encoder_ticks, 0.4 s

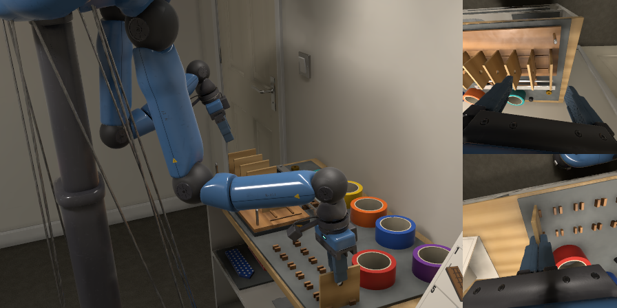R joints 43 4 99 4 -98 -43, 379 -475 96, 10 0 -99, -1 100 0, 5. L joints 13 -16 137 9 -102 -23, 376 248 206, 33 -8 -94, 23 97 0, 94. Torso joints 830. Base. Camera -152 -1403 814, 29 88 -37, 94 -33 -7
2539,2091,3173,2092,929,1562,5,2194,1865,3603,2150,884,1788,94,830,0,0,2048

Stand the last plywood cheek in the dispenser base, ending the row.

2524,2087,3228,2091,880,1580,0,2195,1865,3603,2150,884,1787,94,830,0,0,2048
